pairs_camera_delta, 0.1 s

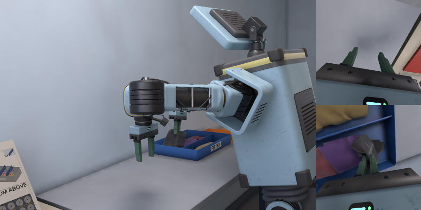R 106 155 1914, -8 100 -4, -63 -8 -77, 9. L -47 189 1257, 5 99 14, -61 14 -78, 60. Base. Camera 534, -5 -99 -14

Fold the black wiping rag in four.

R: position x=-6 y=-33 z=-15 rotation rx=+2.2 ry=-0.1 rz=-1.8 grip=-4 | L: position x=+0 y=+0 z=+0 | base forward=+0 left=+0 turn_left=+0.0
